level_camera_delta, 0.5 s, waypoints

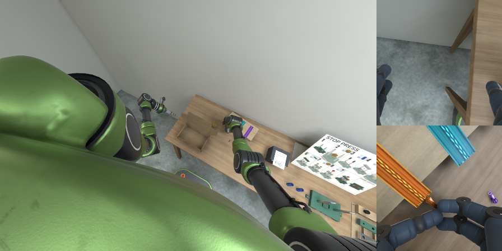R 321 956 425, 14 98 -11, 18 -14 -97, 0, tips 0 -4 128, 12 7 131, -12 2 129. L -181 875 557, 20 91 37, 88 0 -47, 126, tips 0 75 145, 12 -74 147, -12 -74 146. Base. Camera 981, 0 90 44, 100 0 0

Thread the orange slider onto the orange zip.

R503499503500500500500t500507495i500491495m500496498 L500500500t500500500i500500500m500500500 B500500500
